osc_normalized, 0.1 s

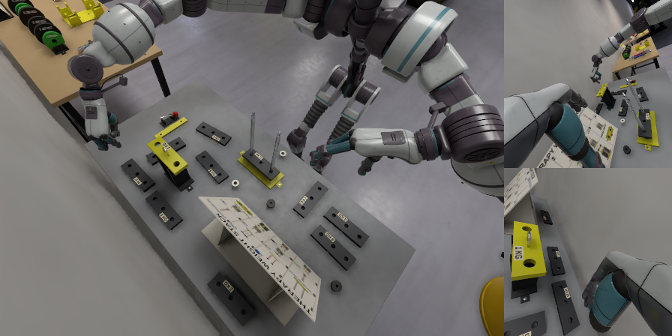R 959 -377 187, -1 0 -100, 73 69 0, 0, tips 30 55 100, 26 59 154, 8 54 93. L 597 263 384, 18 -24 -95, -59 75 -30, 119, tips 21 14 152, 30 -130 154, 6 -130 154. Base. Camera 983 302 881, -38 -33 -87, -70 72 3

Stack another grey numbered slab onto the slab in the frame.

[0.038, -0.074, -0.121, -0.001, -0.006, -0.136, 1.00, 0.000, 0.000, 0.000, 0.000, 0.000, 0.000, 0.000, 0.000, 0.000, 0.000, 0.000, 0.000, 0.000, 0.000, 0.000, -1.00, 0.000, 0.000, 0.000, 0.000, 0.000, 0.000, 0.000, 0.000, 0.000, 0.000, 0.000, 0.000]
